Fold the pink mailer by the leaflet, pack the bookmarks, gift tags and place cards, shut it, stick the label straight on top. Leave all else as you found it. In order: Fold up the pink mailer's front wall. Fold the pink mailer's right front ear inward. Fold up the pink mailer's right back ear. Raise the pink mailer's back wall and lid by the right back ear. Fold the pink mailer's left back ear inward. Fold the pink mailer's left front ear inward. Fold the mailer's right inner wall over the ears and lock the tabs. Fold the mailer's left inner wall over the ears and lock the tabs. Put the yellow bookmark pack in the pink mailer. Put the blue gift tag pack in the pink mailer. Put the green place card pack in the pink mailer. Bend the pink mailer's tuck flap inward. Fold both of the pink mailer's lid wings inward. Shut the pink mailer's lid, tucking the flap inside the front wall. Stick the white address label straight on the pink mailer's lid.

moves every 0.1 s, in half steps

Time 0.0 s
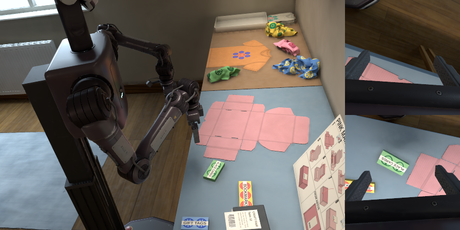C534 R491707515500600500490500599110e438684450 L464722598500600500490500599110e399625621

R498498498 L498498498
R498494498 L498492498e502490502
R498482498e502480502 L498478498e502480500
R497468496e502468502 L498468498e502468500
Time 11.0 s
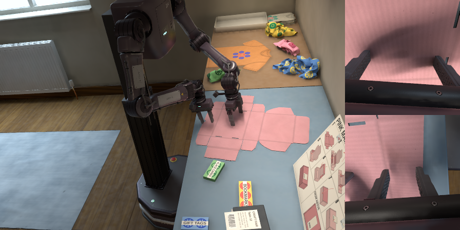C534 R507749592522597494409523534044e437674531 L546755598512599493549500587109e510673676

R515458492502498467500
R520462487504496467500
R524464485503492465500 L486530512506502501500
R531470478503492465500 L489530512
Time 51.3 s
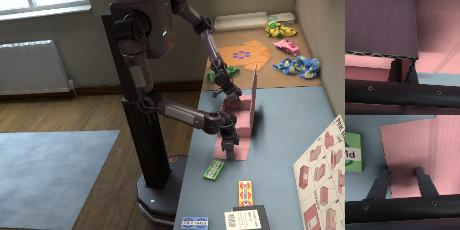C534 R527756529502600507529492595047e448678545 L558754616546588487527500596003e518659699

R505490522
R505478522
R507468525
R510460531
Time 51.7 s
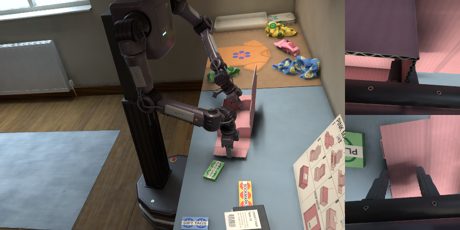C534 R527750530502600506529493596048e447679547 L558754616546588487527500596003e518659700

R511456537504500497506
R514458544
R515464552
R518476558
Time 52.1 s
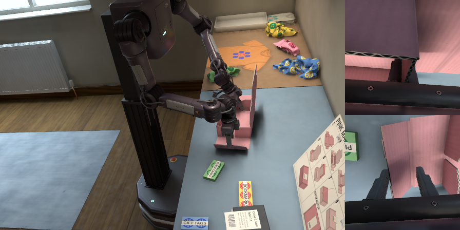C534 R529740537502600506529494595046e450679557 L558754616546588487527500596003e518659699

R518488558505498495500
R518498554503498492500
R514508546502498488500
R511514533503500490500
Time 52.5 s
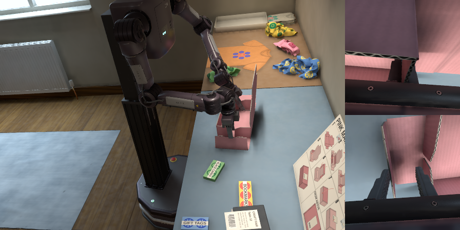C534 R532738547508600505528493596043e448680559 L558754616546588486527501596003e518660699

hold
hold
hold
R495510464498500488503
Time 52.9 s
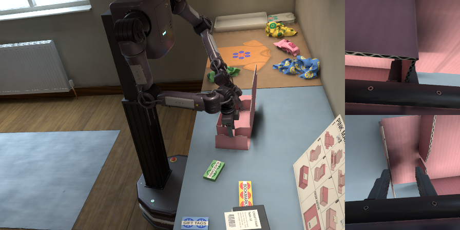C534 R533738548510599505528492596043e447680559 L558754616546588486527501596003e518660699

R490506427495502476500e440498433
R487504403496502470500e426490417
R488500399494502469500e423480424
R488502399492502469500
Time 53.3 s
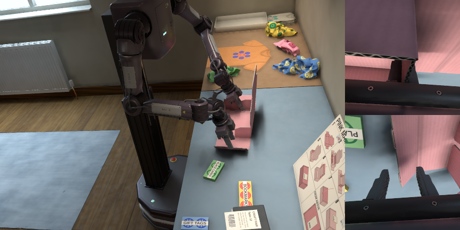C534 R530739527530595500528491596046e432678543 L558754616547587486527500596003e518659700

R490514411494502471500
R498542442496504470500
R507566479498504472500
R513556522503502479500
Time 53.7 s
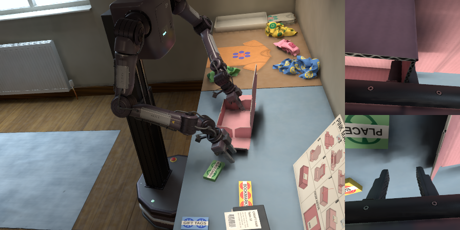C534 R530749516549587497528487595046e421674536 L558754616547587486527500596003e518659700

R520530556509502489500
R522512572509502495500
R521498568511500494500
R518476554517500494500
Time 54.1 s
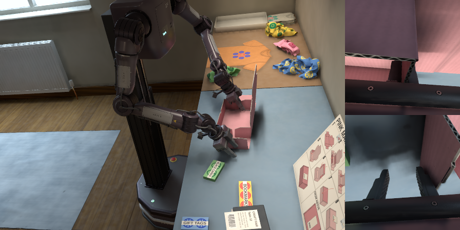C534 R534750530554584504528477593045e422675542 L558754616547587486527500596003e518660700

R514454544523500493500
R515448550529500492500
R518454560531500492500
R522462572531498492500
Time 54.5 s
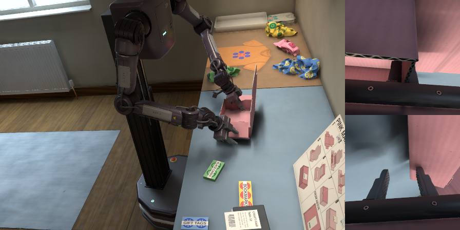C534 R537739541559578521526457586046e423677546 L558754616547587487527500596003e518659700

R527470577527498490500
R528478573515500492500
R529484567505502495500
R524492555
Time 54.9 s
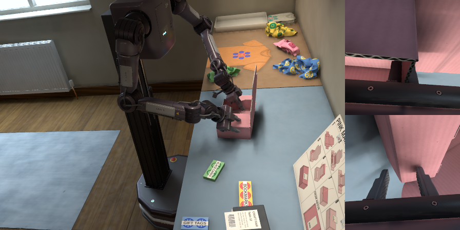C534 R543735557563572529524447581046e425678553 L558754616547587486527500596003e518660699

R518498540
R511500523
R505504509
R500508500492500501500
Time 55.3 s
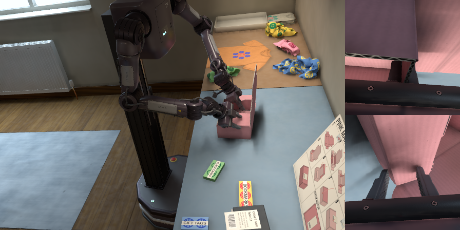C534 R545735561563573528524448582046e426678555 L558754616547587486527500596003e518660699

R499512496484500504500
R499518494475502507500
R499522494467502509494
R500524498465502509500
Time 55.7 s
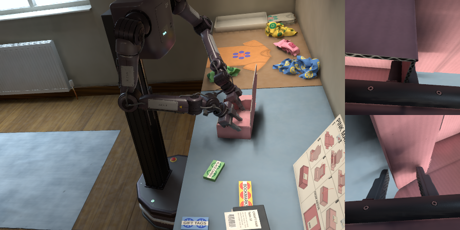C534 R545739560559580512527467590046e424678554 L558754616547587486527500596003e518660699

R500526498465500509500
R500528498465500509500
R497530494465502509500
R497534492471502508500
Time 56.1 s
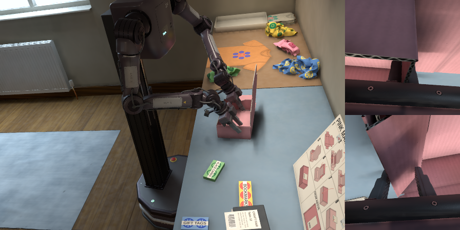C534 R544744560554583491528492596041e428678547 L558754616547587486527501596003e518660699

R497536490479500507467
R499528492488500504500
R498524488
R501518492
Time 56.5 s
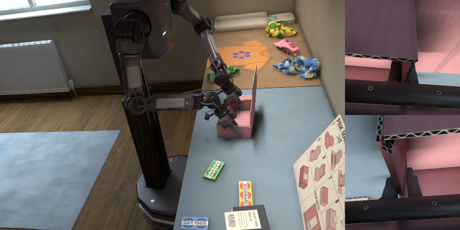C534 R544748558553583484528500596012e432678545 L558754616547587486527501596003e518660699

R506512499
R506512499
hold
hold
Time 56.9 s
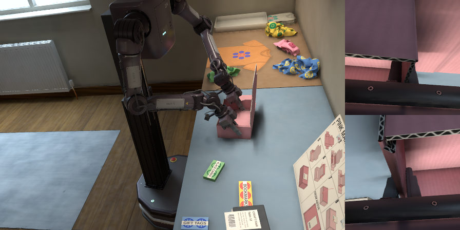C534 R544749558552584484528500596011e432678545 L558754616547587486527500596003e518660699

hold
hold
hold
hold
